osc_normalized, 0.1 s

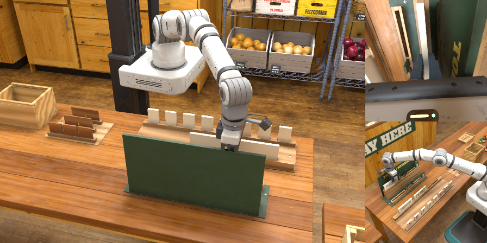R 518 -588 162, 0 -1 -100, 11 -99 1, 9. Base. Camera 734 -1455 885, -32 77 -55, 93 38 -2

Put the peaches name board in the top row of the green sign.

[0.000, 0.000, 0.000, 0.000, 0.000, 0.000, 0.52, 0.000, 0.000, 0.000]
